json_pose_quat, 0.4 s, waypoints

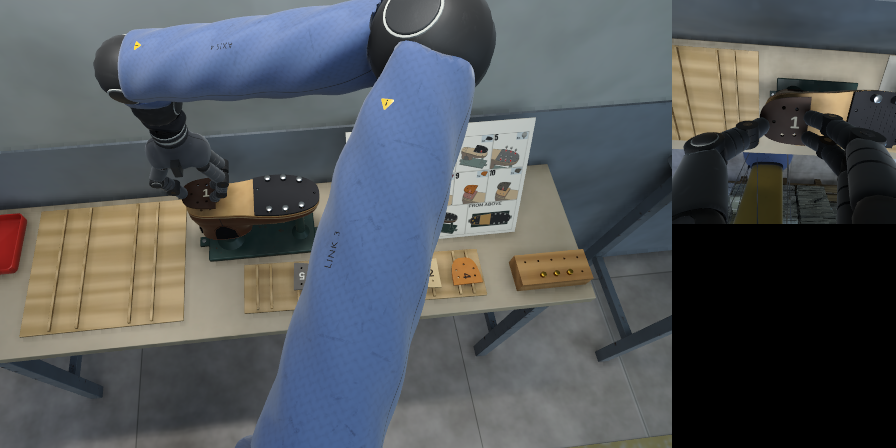R 747 -117 1030, -1 -1 -100, 0 -100 1, 44, tips 0 -31 176, 15 35 178, -15 35 178. Base. Camera 197 -319 1898, 45 -7 -89, -12 -99 2
{"arm": {"position": [0.747, -0.117, 1.030], "rotation": [0.005, 1.000, -0.002, -0.003], "gripper": 0.044, "thumb": [0.000, -0.031, 0.176], "index": [0.015, 0.035, 0.178], "middle": [-0.015, 0.035, 0.178]}, "base": [0.000, 0.000, 0.000]}

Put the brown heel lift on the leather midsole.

{"arm": {"position": [0.747, -0.117, 1.026], "rotation": [0.005, 1.000, -0.002, -0.002], "gripper": 0.028, "thumb": [0.000, -0.025, 0.175], "index": [0.015, 0.030, 0.177], "middle": [-0.015, 0.031, 0.177]}}
